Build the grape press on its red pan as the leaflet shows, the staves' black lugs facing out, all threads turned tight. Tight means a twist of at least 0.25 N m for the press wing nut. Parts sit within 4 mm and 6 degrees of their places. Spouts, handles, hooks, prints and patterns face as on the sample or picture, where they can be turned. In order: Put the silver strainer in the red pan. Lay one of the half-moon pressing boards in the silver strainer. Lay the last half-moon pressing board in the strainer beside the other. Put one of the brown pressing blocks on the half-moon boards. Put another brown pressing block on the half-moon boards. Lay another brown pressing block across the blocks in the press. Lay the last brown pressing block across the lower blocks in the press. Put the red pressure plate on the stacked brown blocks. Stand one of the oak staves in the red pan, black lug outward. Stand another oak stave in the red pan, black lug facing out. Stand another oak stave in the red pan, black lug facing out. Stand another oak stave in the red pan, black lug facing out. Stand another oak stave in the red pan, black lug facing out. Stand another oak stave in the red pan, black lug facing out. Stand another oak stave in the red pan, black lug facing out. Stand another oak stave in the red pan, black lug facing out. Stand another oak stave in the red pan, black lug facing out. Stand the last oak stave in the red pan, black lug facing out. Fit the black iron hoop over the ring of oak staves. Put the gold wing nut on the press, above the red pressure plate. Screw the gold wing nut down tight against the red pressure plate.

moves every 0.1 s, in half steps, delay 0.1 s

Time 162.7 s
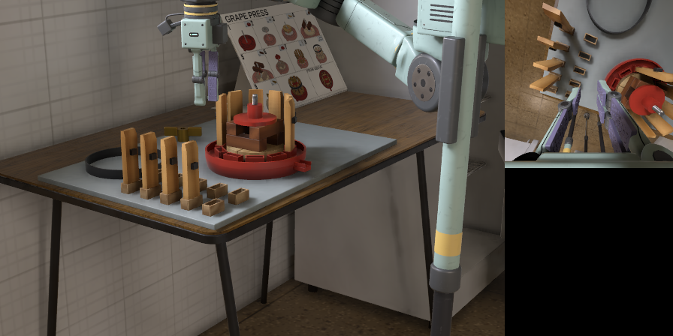C517 R475585646500600500518500598028e543547704

R487516423500408500500
R488516421498406500500
R487518425498412500500
R490522431498418500500e464496463
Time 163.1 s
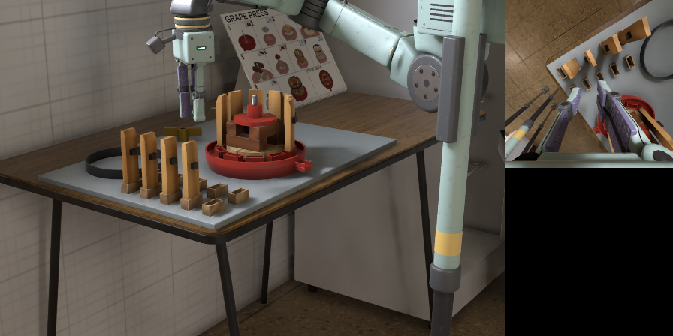C517 R472589627500600500445500583028e528550694

R491524446500436502500e477490471
R494520466500460502500
R497516483498480500500
hold
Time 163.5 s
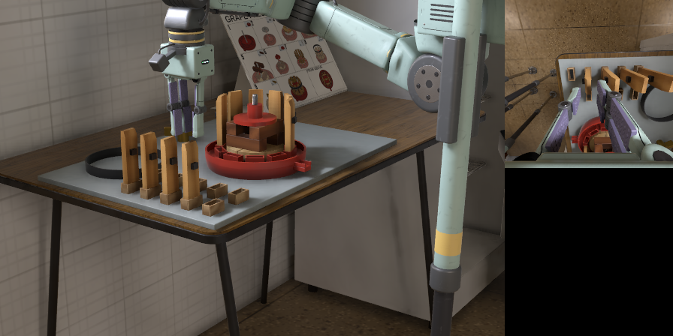C517 R471593619500600500421500561028e525549690

hold
hold
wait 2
R500512500
R500526502
